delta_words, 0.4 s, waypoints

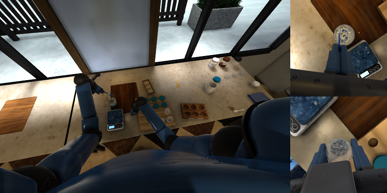R -98 821 373, -33 94 12, 35 1 94, 51. L -334 665 473, 12 94 32, 82 10 -57, 6. Base. Head -10 57. Camera 922, 0 84 54, 100 0 0

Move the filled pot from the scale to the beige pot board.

R right 103 up 1 away 9 cw 7 close 3 L right 0 close 6 B500500500 E500500
